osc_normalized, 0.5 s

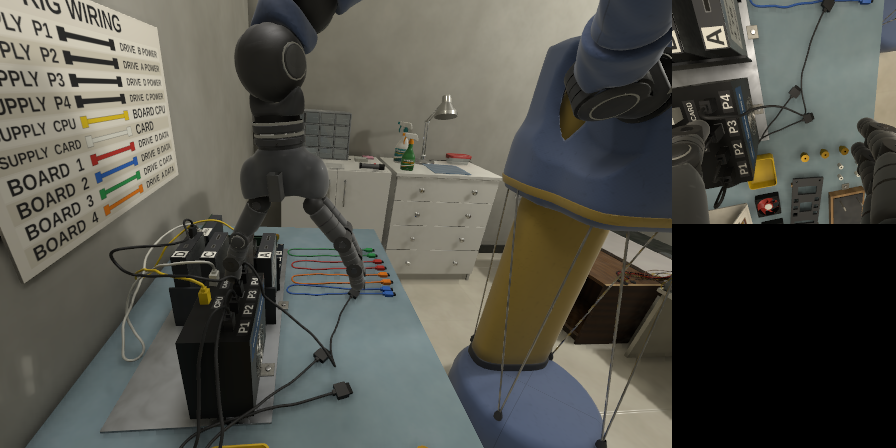R 418 -919 990, 2 11 -99, 14 98 12, 152, tips 0 -94 176, 15 91 178, -15 90 178. Base. Camera 787 -901 1231, -91 9 -41, 7 100 7

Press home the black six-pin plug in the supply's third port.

[-0.008, 0.006, -0.008, 0.000, 0.000, 0.000, -0.88, 0.000, 0.008, -0.002, 0.000, 0.000, 0.000, 0.000, 0.000, 0.000, 0.000, 0.000, 0.000]
